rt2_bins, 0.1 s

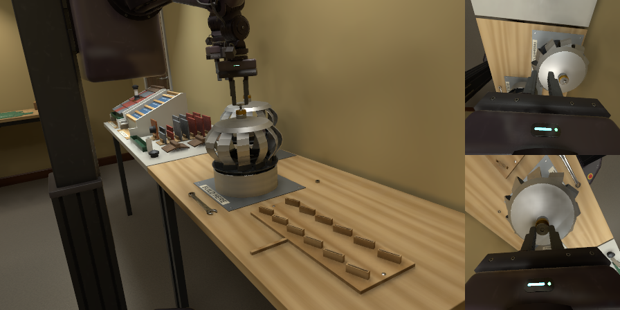R 384 24 1038, 0 0 -100, -82 58 0, 26. L 496 359 1088, 0 0 -100, 100 0 0, 22. Base. Camera -114 -897 1183, 42 86 -29, 88 -46 -8

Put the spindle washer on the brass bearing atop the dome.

0 128 128 126 128 128 128 219 128 128 128 128 128 128 205 128 128 128
